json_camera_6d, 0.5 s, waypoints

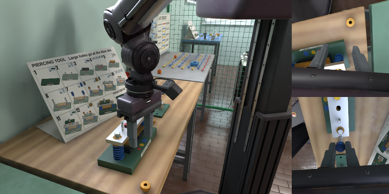R -18 -44 693, 0 92 39, -93 -14 33, 19. L -13 102 523, 0 92 39, -63 30 -72, 48. Base. Camera 427, 0 -92 -39
{"right": {"position": [-0.018, -0.044, 0.693], "rotation": [-0.355, 0.364, -0.861, -0.935, -0.141, 0.326], "gripper": 0.019}, "left": {"position": [-0.013, 0.102, 0.523], "rotation": [0.778, 0.246, -0.578, -0.628, 0.302, -0.717], "gripper": 0.048}, "base": [0.000, 0.000, 0.000]}

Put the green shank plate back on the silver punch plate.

{"right": {"position": [-0.042, -0.015, 0.636], "rotation": [-0.355, 0.361, -0.862, -0.935, -0.141, 0.326], "gripper": 0.000}, "left": {"position": [-0.001, 0.173, 0.504], "rotation": [0.967, 0.104, -0.232, -0.254, 0.369, -0.894], "gripper": 0.048}, "base": [0.000, 0.000, 0.000]}
